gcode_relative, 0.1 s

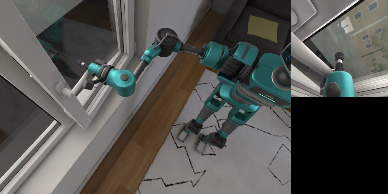R 446 -663 1235, 13 -99 0, -29 -4 96, 40. Camera 652 -297 1725, -41 -18 -89, -53 85 7

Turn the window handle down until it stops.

G91 G1 X0.6 Y-12.1 Z-0.1 A0.1 B0.9 C-1.5 S40.0
